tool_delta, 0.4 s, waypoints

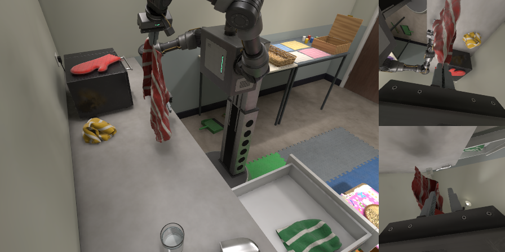R -121 687 986, 33 21 -92, 94 3 34, 30. L -140 285 874, -22 85 47, -90 0 -43, 3. Camera 1739, 0 63 78, 100 0 0

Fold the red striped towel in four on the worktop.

R471497520529492496500 L500500500500500500497
